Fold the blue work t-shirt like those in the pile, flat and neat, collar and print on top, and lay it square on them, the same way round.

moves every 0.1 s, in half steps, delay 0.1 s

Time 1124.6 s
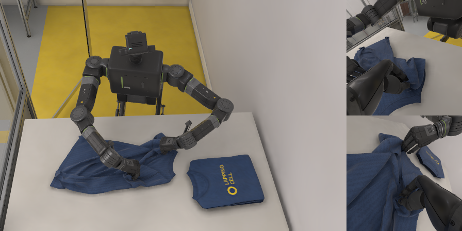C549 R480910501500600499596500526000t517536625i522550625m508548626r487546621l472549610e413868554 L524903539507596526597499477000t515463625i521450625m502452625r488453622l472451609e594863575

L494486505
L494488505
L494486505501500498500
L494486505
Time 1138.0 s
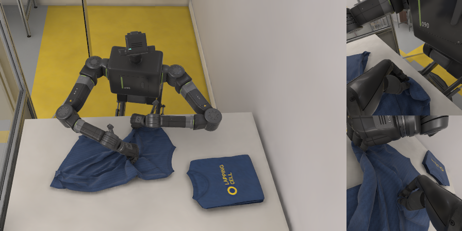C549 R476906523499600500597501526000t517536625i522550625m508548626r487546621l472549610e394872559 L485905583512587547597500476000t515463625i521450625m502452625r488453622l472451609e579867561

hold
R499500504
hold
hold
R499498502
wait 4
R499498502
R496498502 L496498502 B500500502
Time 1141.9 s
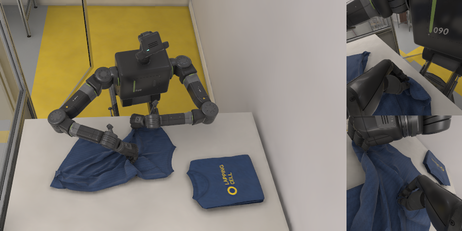C549 R476907524500600500597500525000t517536625i522550625m508548626r487546621l472549610e386871550 L484905583512587547597500476000t515463625i521450625m502452625r488453622l472451609e575869574

R468498504500506500500 L482498502500506500500 B501502515
R472498502500506500500 L484498501500506500500 B500502514
R475498504500506500500 L486498502500506500500 B500502513
R478496504500506500500 L488498503 B501501511
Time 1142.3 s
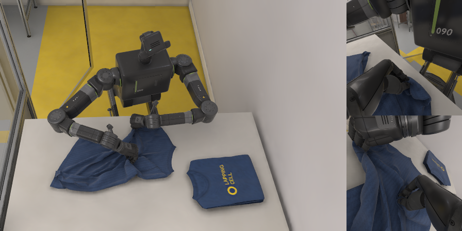C549 R476907524500600500597500526000t517536625i522550625m508548626r487546621l472549610e386870549 L484905583512587547597500476000t515463625i521450625m502452625r488453622l472451609e575869577

R482498504 L489498502500504500500 B501501508
R486498502500502500500 L492498501 B500501506
R490498503500502500500 L496498502 B500501505
R495496504 L498498503 B500500504
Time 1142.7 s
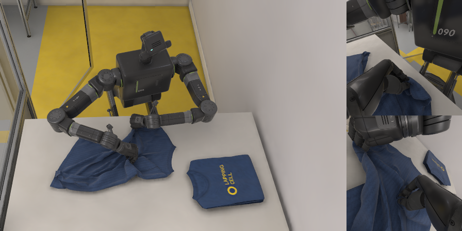C549 R476907524500600500597500526000t517536625i522550625m508548626r487546621l472549610e385869549 L484905583512587547597500476000t515463625i521450625m502452625r488453622l472451609e574870578

hold
R499498502 L499498502500502500500
L500498503
hold
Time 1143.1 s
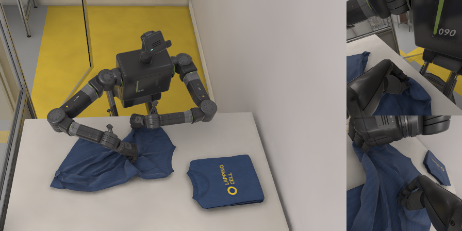C549 R475907524500600500597500526000t517536625i522550625m508548626r487546621l472549610e385869549 L484905583512587547597500476000t515463625i521450625m502452625r488453622l472451609e574870578

hold
R503492500
R504486495498500499500
R504478491496502499500
R505472489496502499500
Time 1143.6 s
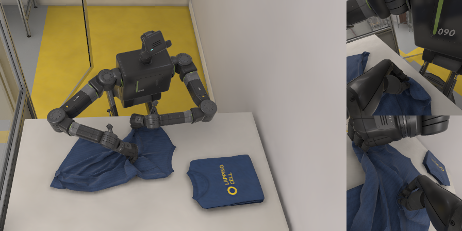C549 R476906523500600500597500526000t517536625i522550625m508548626r487546621l472549610e385868549 L484905583512587547597500476000t515463625i521450625m502452625r488453622l472451609e574870578

R506468485496502499500
R508464479494502498500
R510460473491502499500
R511456468491504499500
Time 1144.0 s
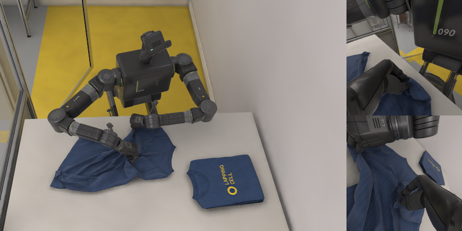C549 R477901520501600497597500524000t517536625i522550625m508548626r487546621l472549610e387867547 L484905583512587547597500476000t515463625i521450625m502452625r488453622l472451609e574870578

R511452461491504499500
R514450453488506499500
R513450448487506498500
R513454445487506498500
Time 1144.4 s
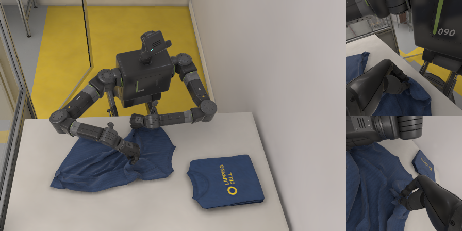C549 R479892511502600490598500521000t517536625i522550625m508548626r487546621l472549610e391865544 L484905583512587547597500476000t515463625i521450625m502452625r488453622l472451609e574870578

R512464442487506498500
R515474442485506497500e525488483
R515484439484506498500
R516490437481508499500
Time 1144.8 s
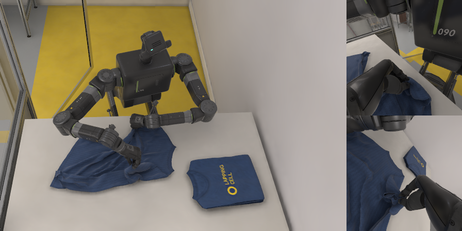C549 R481885499503598482599500517000t517536625i522550625m508548626r487546621l472549610e396863540 L484905583512587547597500476000t515463625i521450625m502452625r488453622l472451609e574870578

R515494435480508498500
R515494435480508498500
R514494433480510498500
R515494432480510498500m497490494
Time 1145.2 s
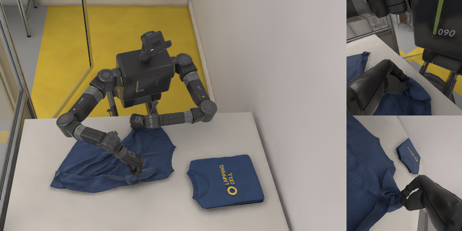C549 R484884485503595469599501512000t517536625i522550625m508548626r487546621l472549610e401862537 L484905583512587547597500476000t515463625i521450625m502452625r488453622l472451609e574870578

R515496432480508498500
R514498433480508498500
R513500438481508499500e524496490
R512502442483508500500
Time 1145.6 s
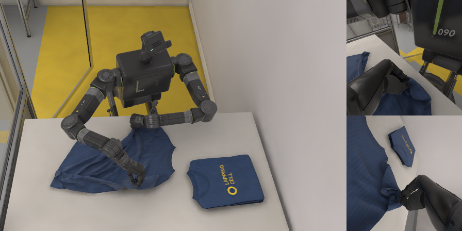C549 R487883470502590457600500506000t516536625i522550625m506548626r487546621l472549610e407863535 L484905583512587547597500476000t515463625i521450625m502452625r488453622l472451609e574870578

R512504447483508500500
R509512450484508501500
R507516456487508501500
R508518459488506499500
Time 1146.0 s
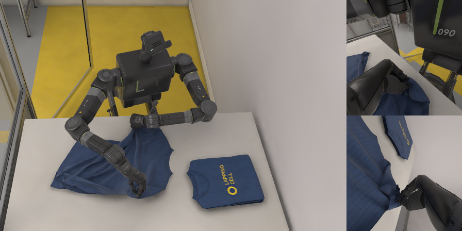C549 R489885458499585448600501500000t516537625i522550625m506548626r487546621l472549610e412863533 L484905583512587547597500476000t515463625i521450625m502452625r488453622l472451609e574870578

R507518463488504499500
R505518466490504500500
R504516471490504500500
R504514474492504501500
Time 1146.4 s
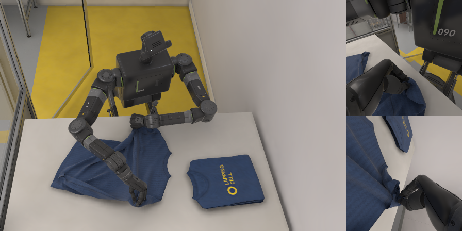C549 R490889450498581442600500497000t516537625i522550625m506548626r487546621l472549610e416865532 L484905583512587547597500476000t515463625i521450625m502452625r488453622l472451609e574870578

R505512479493504500500 L500498503
R505510484493504500500
R502510487
R501506488
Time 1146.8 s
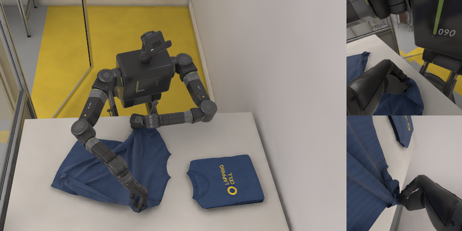C549 R490892445496579438600500494000t516537625i522550625m506548626r487546621l472549610e419866531 L484905583512587547597500476000t515463625i521450625m502452625r488453622l472451609e574869578

R502502494497500500500
hold
hold
R500496503
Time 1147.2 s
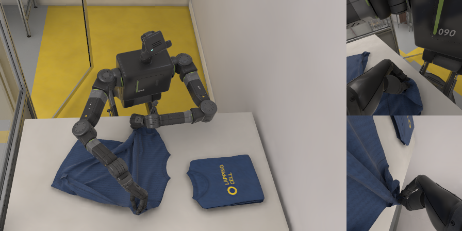C549 R491893443496578437600500493000t516537625i522550625m506548626r487546621l472549610e420867531 L484905583512587547597500476000t515463625i521450625m502452625r488453622l472451609e574869578

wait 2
R502500501t503534484i497481491m499491495
R502502501t501526489i497485493m499493496
R503506502t501520493i498488495m499495497
R503510502t500516495i497490496m500496498
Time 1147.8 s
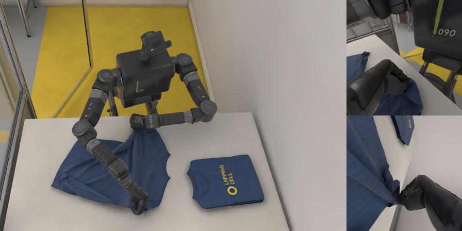C549 R491894443496578437600500493000t516537625i523550626m504548625r487546621l472549610e420867531 L484905583512587547597500476000t515463625i521450625m502452625r488453622l472451609e574869578

R504514501497500500500t499513496i497492497m500497499
R503516500t500511497i499492497m501498499
R504516498t500510497i499493498
R502514497t499509498
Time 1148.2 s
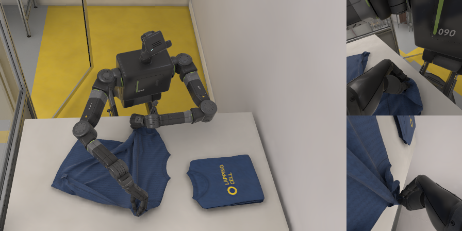C549 R491897443496577436600500493000t516536625i522550626m503548626r487546621l472549610e420869531 L484905583512587547597500476000t515463625i521450625m502452625r488453622l472451609e574869578

R504512498497500500500t499508498i499494498m500498499
R505510496i499494498
R505508494496502499500t499507498
R504508491496502499500
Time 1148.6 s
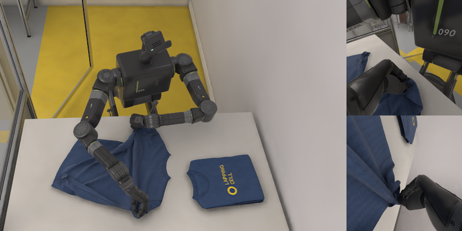C549 R492900442495576436600500493000t516536626i522550626m504549626r487546621l472549610e421870532 L484905583512587547597500476000t515463625i521450625m502452625r488453622l472451609e574869578

R504508491i499495498
R505508489497500500500
R505506486494500501500t500507498
R505506484
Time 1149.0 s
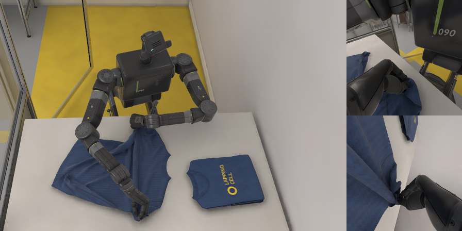C549 R492902439495575434600500492000t516535626i521549625m504549626r487546621l472549610e423871531 L484905583512587547597500476000t515463625i521450625m502452625r488453622l472451609e574869578

R506504482
R506502482496500499500
R504500481
R505500484496502499500
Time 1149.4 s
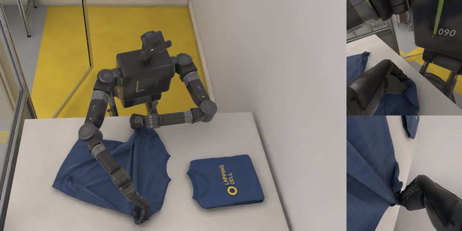C549 R493904435495574433600500492000t516535626i521549625m504549626r487546621l472549610e427871531 L484905583512587547597500476000t515463625i521450625m502452625r488453622l472451609e574869578

R503496485
R504496488497500500500
R501494491
R502496494497500500500t499508498
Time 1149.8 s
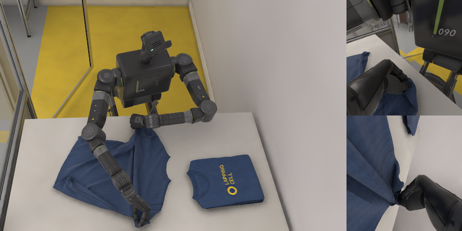C549 R494904432494573432600500491000t516534626i521549625m504549626r487546621l472549610e431871530 L484905583512587547597500476000t515463625i521450625m502452625r488454622l472451609e574869578

hold
hold
hold
hold
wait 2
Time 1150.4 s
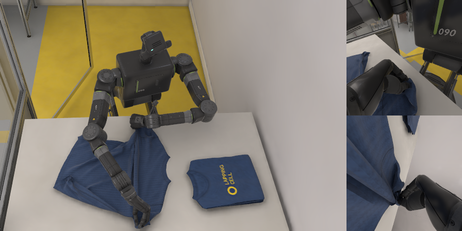C549 R494904431494572431600500491000t516534626i521549625m504548626r487546621l472549610e432871530 L484905583512588547597500476000t515463625i521450625m502452625r488454622l472451609e574869578

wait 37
R499496504
R497496510500498500500 L501498508
R497500518502498501500 L501500513
R495500524504498501500 L499500514
R495504531504496501500e473502503 L500500517
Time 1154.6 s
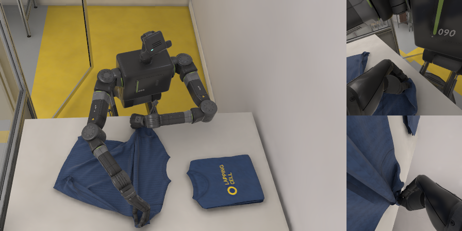C549 R494905432494573431600500492000t516534626i521549625m504548626r487546621l472549610e431871530 L484905583512588547597500476000t515463625i521450625m502452625r488454622l472451609e574869578

R494504533506496499500e470500503 L499500519
R494506535506496499500 L499500519
R496504536506496499500 L500500517
R494506535506496502500 L500500517
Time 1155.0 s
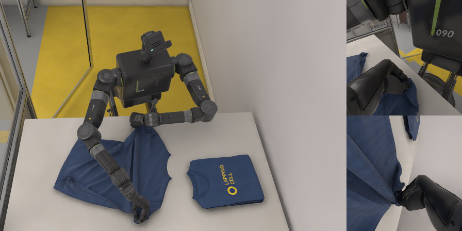C549 R493906438496575434600500494000t516534626i521549625m504548626r487546621l472549610e424872531 L484905586512587547597500476000t515463625i521450625m502452625r488454622l472451609e574870578

R495504534507496500500 L499500514
R496504529 L499498514
R497504525504498501500 L499498512
R496502519 L500498510
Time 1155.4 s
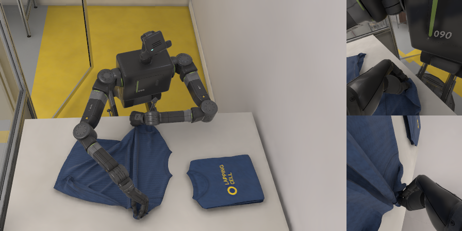C549 R492908444498577437600500496000t516534626i521549625m504548626r487546621l472549610e419873533 L483905588512587547597500476000t515463625i521450625m502452625r488453622l472451609e575870578

R499500514503498500500
hold
hold
R500496503
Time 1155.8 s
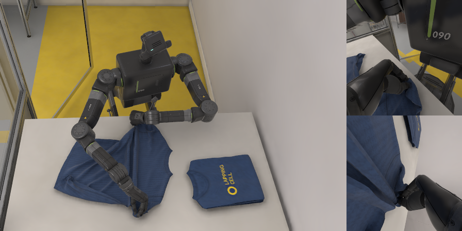C549 R491908447498579438600500497000t515534626i521549625m504548626r487546621l472549610e417874533 L483905589512587547597500476000t515463625i521450625m502452625r488453622l472451609e575870579

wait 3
L502500504
R503496502
hold
L502498504
R502496504
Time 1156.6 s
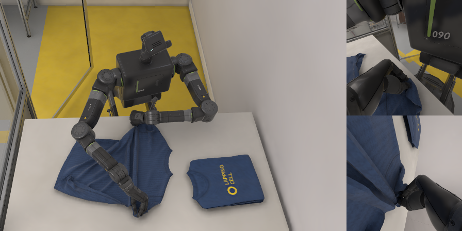C549 R492908447498579438600500497000t515534626i521549625m504548626r487546621l472549610e418873533 L483906589512587547597500476000t515463625i521450625m502452625r488453622l472451609e575870579

hold
R500496503
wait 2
Rt500508498i500497499m500499499r500501500
Rt500501499i501505502m500507501r499509502l498507501
Rt499488499i501521502m500517501r498523502l497523502
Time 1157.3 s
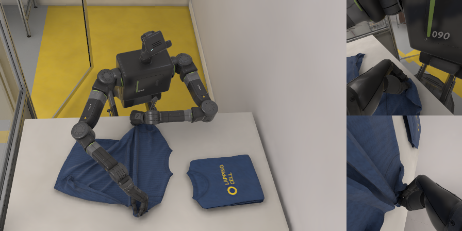C549 R492908447498579438600500497000t515534626i521549625m504548626r487547621l472549610e417873533 L484906590512587547597500476000t515463625i521450625m502452625r488453622l472451609e575870579

Rt499478499i500529501m500528501r499527501l499530500
Rt500479499i499524499m501525499r500525499l501523499
Rt500488499i499515498r502513498
Rm500507499r502507499l502507499
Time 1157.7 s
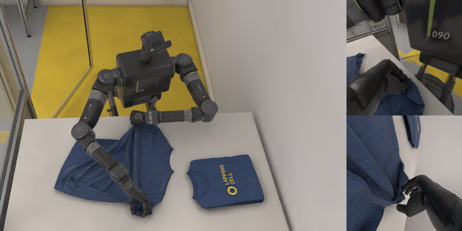C549 R492908447498579438600500497044t515516625i521575627m504575627r486575623l470578611e417873533 L484906590512587547597500476000t515463625i521450625m502452625r488453622l472451609e575870579

hold
Rr500502500
Ri500501500
hold
hold
